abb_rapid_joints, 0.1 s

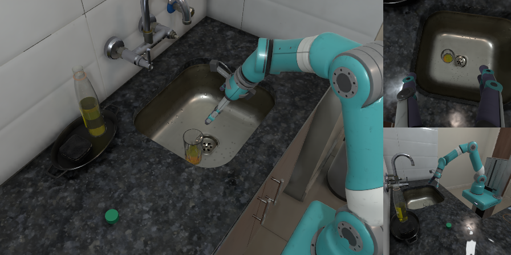R joints 28 23 105 23 40 15, 498 -149 971, 47 11 -88, 21 -98 -1, 106, tips 0 -64 122, 10 63 123, -10 63 123. Torso joints 529. Camera 157 436 1685, 38 -52 -77, -81 -59 -1
MoveAbsJ [27.6,22.6,104.7,23.0,40.1,15.4], vmax, fine, tool0;
g_MoveTo 105.9;
Set_thumb [0.0,-63.7,122.5];
Set_index [9.7,62.6,123.2];
Set_middle [-9.7,62.5,123.3];
Set_torso [528.8];

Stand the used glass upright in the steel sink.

Stop;
